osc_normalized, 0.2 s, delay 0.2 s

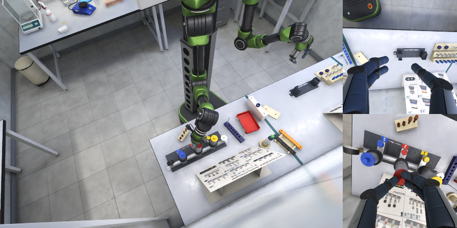R 392 -528 215, 0 0 -100, -10 100 0, 8, tips 0 -11 146, 12 11 146, -12 16 147. L 447 323 271, 19 6 -98, 34 93 12, 48, tips 0 33 145, 12 -32 147, -12 -32 146. Base. Camera 627 -796 1218, -42 25 -87, 66 74 -10

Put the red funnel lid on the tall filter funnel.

[0.001, -0.002, 0.050, 0.001, 0.001, 0.006, 0.51, 0.000, 0.000, 0.000, 0.000, 0.000, 0.000, 0.000, -0.024, 0.000, 0.000, 0.000, 0.000, 0.000, 0.000, 0.000, 0.23, 0.000, 0.000, 0.000, 0.000, 0.000, 0.000, 0.000, 0.000, 0.000, 0.000, 0.000, 0.000]
